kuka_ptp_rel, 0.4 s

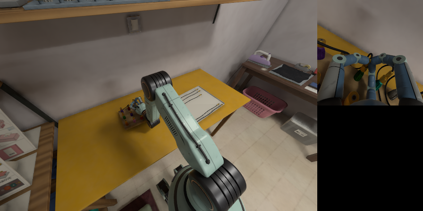R joints 3 55 113 -7 -86 91, 633 -1 99, 100 8 -1, 8 -100 0, 4, tips 0 -11 131, 8 6 132, -3 7 131. Torso joints 266. Base. Head -34 49. Camera 37 166 713, 55 -37 -75, -56 -83 0

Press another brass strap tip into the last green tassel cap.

PTP_REL {A1 0.03, A2 -0.54, A3 0.40, A4 -0.03, A5 0.11, A6 0.03}
GRIP(0.0)
SET_thumb({thumb_x 0.0, thumb_y -10.9, thumb_z 6.3})
SET_index({index_x 12.6, index_y 6.7, index_z 10.4})
SET_middle({middle_x -12.3, middle_y 8.9, middle_z 10.3})
